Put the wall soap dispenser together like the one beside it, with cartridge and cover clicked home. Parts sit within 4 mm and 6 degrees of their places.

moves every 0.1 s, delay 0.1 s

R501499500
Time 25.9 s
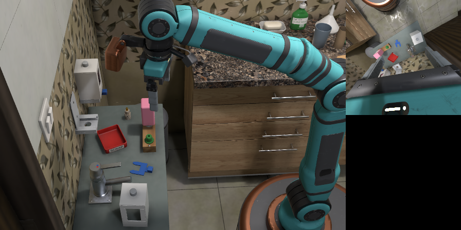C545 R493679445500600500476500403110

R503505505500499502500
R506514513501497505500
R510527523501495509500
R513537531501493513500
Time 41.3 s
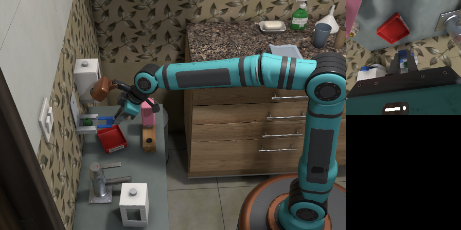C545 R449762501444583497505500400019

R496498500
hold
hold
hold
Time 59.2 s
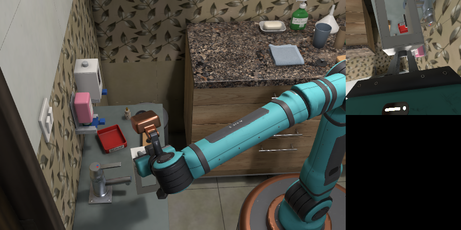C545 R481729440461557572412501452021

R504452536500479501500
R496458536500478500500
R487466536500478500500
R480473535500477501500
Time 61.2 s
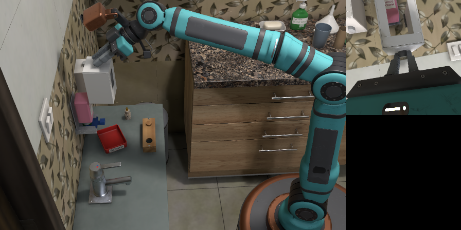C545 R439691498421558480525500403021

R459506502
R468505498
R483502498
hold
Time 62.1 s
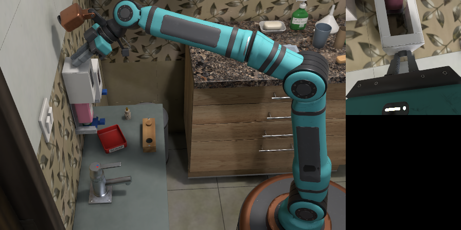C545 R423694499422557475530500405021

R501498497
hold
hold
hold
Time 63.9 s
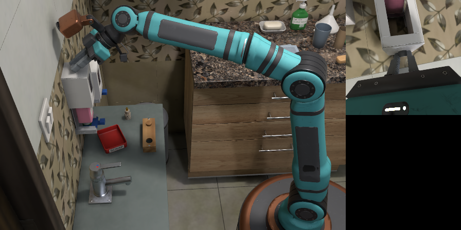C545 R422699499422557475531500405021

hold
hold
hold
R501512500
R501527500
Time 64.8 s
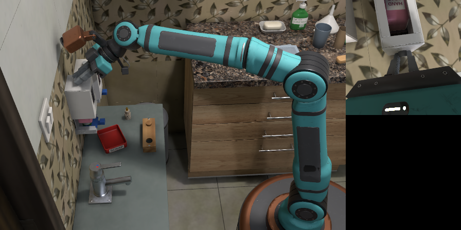C545 R422715499422557475531500405021

R501531500
R501521500
R501515500
R501513499
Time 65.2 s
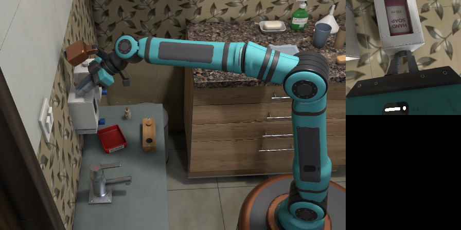C545 R422726499422557475531500405021

R501513499
R499516500
R499516500
hold
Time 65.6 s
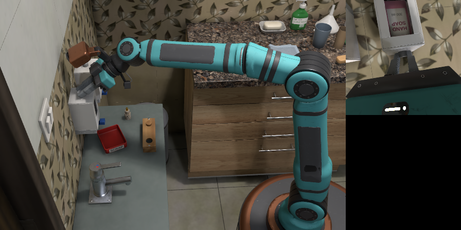C545 R422727499420555475531501405021

R500510499
R500505499
R500500499
R501497500
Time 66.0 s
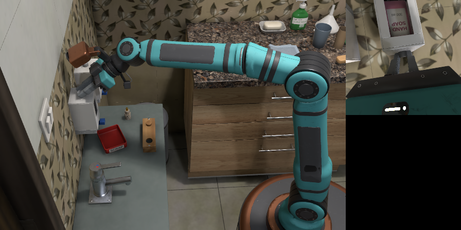C545 R422727499421555475531500405021

R501496500
hold
hold
R501497500
R501498500500500500514
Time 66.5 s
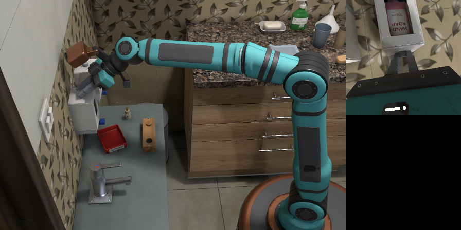C545 R422727499422557475531500405021

hold
hold
hold
R503497500
R511489502
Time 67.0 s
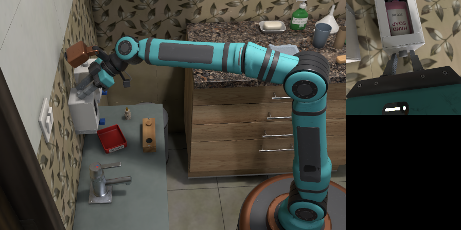C545 R422726499422557475530500405035

R523480505501499499511
R538474507502499495500
R549474507503500490516
R553481504505500484500
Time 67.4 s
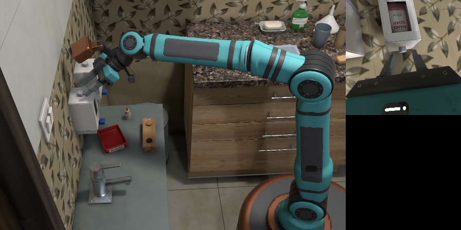C545 R428722500423559475531500405046

R552488501506501481513
R548494499507500479500
R544496499506500480505
R536496499505500484500
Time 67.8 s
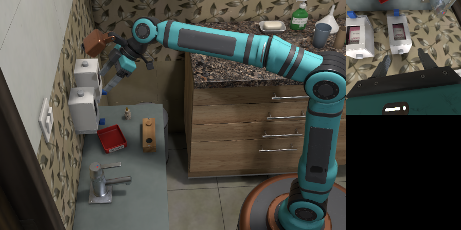C545 R446717501436574479531500405075

R527497500504500488500
R516499499
hold
hold
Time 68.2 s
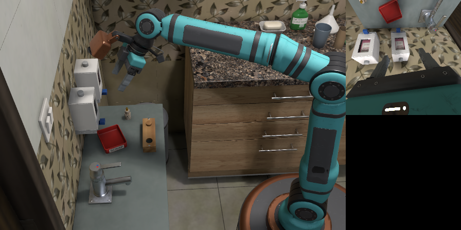C545 R456716501449584484531500405080

hold
hold
hold
hold
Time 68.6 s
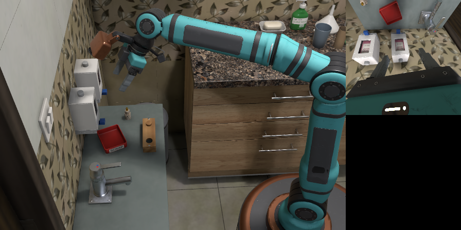C545 R457716501449585484531500405080

hold
hold
hold
hold
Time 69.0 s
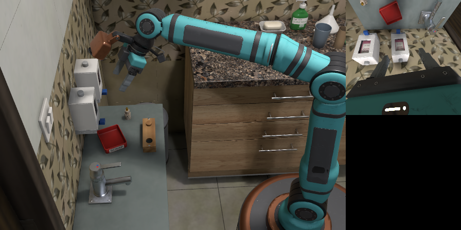C545 R457716501449585484531500405080

done
